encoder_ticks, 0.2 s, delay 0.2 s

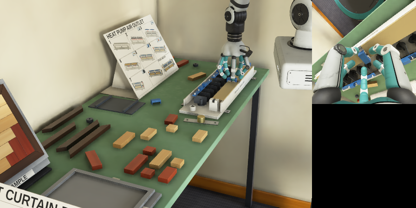R joints 51 29 129 -1 21 -34, 308 -303 81, 0 0 -100, 96 -28 0, 51, tips 0 -33 147, 32 -10 146, 20 28 147, -20 28 147, -32 -10 146. Torso joints 741. Base. Camera 284 1420 688, 19 -90 -40, -98 -19 -3
2624,2384,3519,2041,2288,1662,51,0,-33,147,32,-10,146,20,28,147,-20,28,147,-32,-10,146,741,0,0,2048

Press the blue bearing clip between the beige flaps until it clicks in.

2595,2403,3466,2042,2322,1688,50,0,-32,147,32,-10,146,19,27,147,-19,27,147,-32,-10,147,741,0,0,2048
